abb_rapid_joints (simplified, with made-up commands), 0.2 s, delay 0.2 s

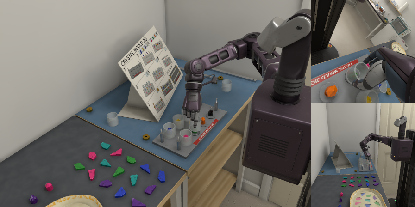R joints 96 63 -102 122 121 -62 -62, 350 -133 71, 0 0 -100, -35 93 0, 28, tips 13 11 104, 13 65 105, 5 37 53, -9 35 47, -18 35 42. Torso joints 613. Base. Camera -3 670 759, 45 -69 -57, -86 -51 -6
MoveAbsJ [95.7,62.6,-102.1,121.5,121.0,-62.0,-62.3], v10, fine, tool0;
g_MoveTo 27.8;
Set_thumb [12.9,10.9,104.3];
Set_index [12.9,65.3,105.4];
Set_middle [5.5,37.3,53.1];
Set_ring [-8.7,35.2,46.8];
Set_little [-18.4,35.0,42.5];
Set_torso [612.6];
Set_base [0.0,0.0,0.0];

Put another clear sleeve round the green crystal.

MoveAbsJ [93.1,61.9,-102.9,121.1,118.8,-59.9,-62.9], v60, fine, tool0;
g_MoveTo 12.8;
Set_thumb [13.6,20.6,103.5];
Set_index [13.7,55.8,104.3];
Set_middle [5.5,36.8,53.4];
Set_ring [-8.4,35.0,47.1];
Set_little [-18.1,34.9,42.4];
